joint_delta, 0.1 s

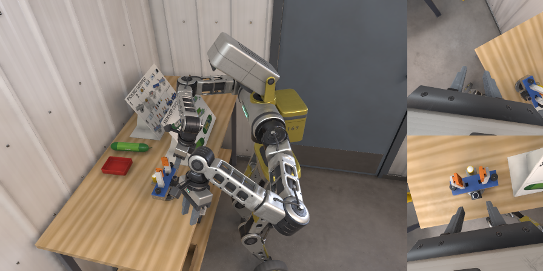R joints 100 -8 -88 85 -99 99 113, 409 100 1059, 33 -12 -94, -37 -93 0, 50. L joints 72 82 -42 114 -97 109 -126, 385 423 1130, 27 17 -95, 46 -89 -2, 38. Torso joints 439. Base. Camera 350 961 1883, -5 -77 -63, -99 12 -7

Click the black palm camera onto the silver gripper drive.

R558487507497560505513500 L503497501498500504500500 T498 B500500500
